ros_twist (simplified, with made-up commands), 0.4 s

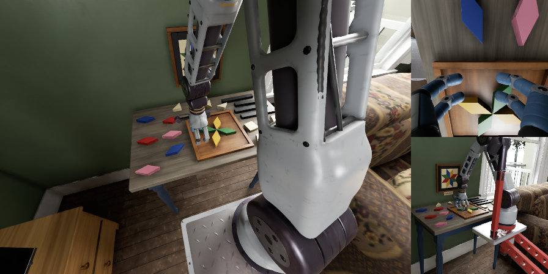R 713 74 57, 1 -1 -100, 100 3 1, 55, tips 19 -35 134, 18 35 135, -18 35 135, -18 -35 135. Camera 305 167 541, 62 -19 -76, -29 -96 0

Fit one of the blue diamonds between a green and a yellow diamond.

twist: {linear: {x: -0.028, y: 0.232, z: -0.013}, angular: {x: 0.01, y: 0.00, z: 0.67}}
gripper: {position: 0.054}
thumb: {thumb_x: 0.000, thumb_y: 0.000, thumb_z: 0.003}
index: {index_x: 0.000, index_y: 0.000, index_z: 0.000}
middle: {middle_x: 0.000, middle_y: 0.000, middle_z: 0.000}
ring: {ring_x: 0.000, ring_y: 0.000, ring_z: 0.000}
